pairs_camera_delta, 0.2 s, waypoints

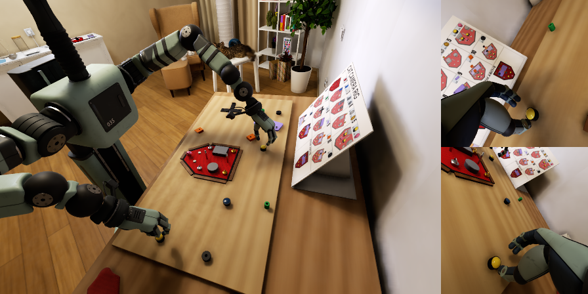R -178 228 564, 11 74 66, 99 -9 -6, 33, tips 13 17 104, 20 62 105, 5 62 105, -8 34 56. L 167 -27 798, 10 74 67, -77 -36 52, 33, tips 12 -16 105, 20 -62 105, 6 -62 106, -9 -34 55. Base. Camera 590, -11 -74 -66

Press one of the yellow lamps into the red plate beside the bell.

R: position x=+0 y=+6 z=+6 grip=+1 thumb thumb_x=+0 thumb_y=+0 thumb_z=+0 index index_x=+0 index_y=-1 index_z=+0 middle middle_x=+0 middle_y=+0 middle_z=+0 ring ring_x=+0 ring_y=+0 ring_z=-1 | L: position x=+1 y=+5 z=+5 rotation rx=-0.1 ry=+0.1 rz=-0.2 grip=-1 thumb thumb_x=+0 thumb_y=-1 thumb_z=-1 index index_x=+0 index_y=+1 index_z=+0 middle middle_x=+0 middle_y=+0 middle_z=+0 ring ring_x=+0 ring_y=+0 ring_z=+0 | base forward=+0 left=+0 turn_left=+0.0
